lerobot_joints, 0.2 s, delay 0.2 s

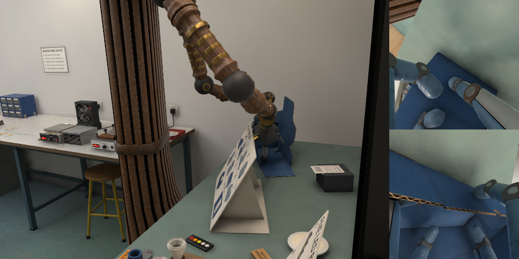R joints 39 43 -119 90 54 -39 -19, 470 113 48, 1 55 -84, 10 83 55, 89, tips 0 -54 178, 56 0 179, 0 55 179, -56 0 179. L joints 63 11 -44 71 46 -107 -125, 476 285 46, -18 -71 -68, 18 66 -73, 15, tips 0 0 179, 34 0 132, 0 -34 132, -102 0 177. Torso joints 615. Base. Camera 308 -1533 629, -11 96 -27, 99 10 -5
{"right_j1.pos": 38.7, "right_j2.pos": 43.4, "right_j3.pos": -119.0, "right_j4.pos": 89.8, "right_j5.pos": 53.6, "right_j6.pos": -39.0, "right_j7.pos": -19.2, "right_grip.pos": 46, "right_thumb_x.pos": 0.0, "right_thumb_y.pos": -53.6, "right_thumb_z.pos": 178.1, "right_index_x.pos": 56.1, "right_index_y.pos": 0.0, "right_index_z.pos": 178.8, "right_middle_x.pos": 0.5, "right_middle_y.pos": 55.2, "right_middle_z.pos": 178.8, "right_ring_x.pos": -55.6, "right_ring_y.pos": 0.3, "right_ring_z.pos": 178.9, "left_j1.pos": 63.2, "left_j2.pos": 11.2, "left_j3.pos": -43.7, "left_j4.pos": 70.7, "left_j5.pos": 45.9, "left_j6.pos": -106.9, "left_j7.pos": -124.8, "left_grip.pos": 8, "left_thumb_x.pos": 0.0, "left_thumb_y.pos": 0.2, "left_thumb_z.pos": 179.0, "left_index_x.pos": 34.3, "left_index_y.pos": -0.2, "left_index_z.pos": 132.5, "left_middle_x.pos": 0.3, "left_middle_y.pos": -34.2, "left_middle_z.pos": 131.6, "left_ring_x.pos": -102.1, "left_ring_y.pos": 0.3, "left_ring_z.pos": 177.3, "t1.pos": 615.0, "forward.pos": 0.0, "left.pos": 0.0, "turn_left.pos": 0.0}

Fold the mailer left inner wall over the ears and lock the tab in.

{"right_j1.pos": 39.0, "right_j2.pos": 43.1, "right_j3.pos": -119.4, "right_j4.pos": 88.8, "right_j5.pos": 54.9, "right_j6.pos": -37.0, "right_j7.pos": -21.0, "right_grip.pos": 53, "right_thumb_x.pos": 0.0, "right_thumb_y.pos": -66.8, "right_thumb_z.pos": 180.8, "right_index_x.pos": 51.6, "right_index_y.pos": 3.3, "right_index_z.pos": 177.9, "right_middle_x.pos": 0.4, "right_middle_y.pos": 55.2, "right_middle_z.pos": 178.7, "right_ring_x.pos": -55.6, "right_ring_y.pos": 0.3, "right_ring_z.pos": 178.8, "left_j1.pos": 65.0, "left_j2.pos": 6.8, "left_j3.pos": -45.3, "left_j4.pos": 79.5, "left_j5.pos": 36.1, "left_j6.pos": -106.5, "left_j7.pos": -122.4, "left_grip.pos": 8, "left_thumb_x.pos": 0.0, "left_thumb_y.pos": -0.4, "left_thumb_z.pos": 178.4, "left_index_x.pos": 34.3, "left_index_y.pos": 0.1, "left_index_z.pos": 133.0, "left_middle_x.pos": 0.1, "left_middle_y.pos": -34.8, "left_middle_z.pos": 132.7, "left_ring_x.pos": -97.3, "left_ring_y.pos": 0.1, "left_ring_z.pos": 180.7, "t1.pos": 614.3, "forward.pos": -0.1, "left.pos": 0.0, "turn_left.pos": 0.0}
